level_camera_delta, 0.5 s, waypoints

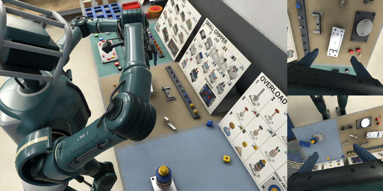R -52 550 650, 0 100 0, -27 0 96, 110. L -54 785 1044, 0 100 0, -99 0 -12, 101. Base. Camera 938, -5 69 72, 100 7 0

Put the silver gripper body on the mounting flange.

R500500500 L500540501500500500471 B500500500
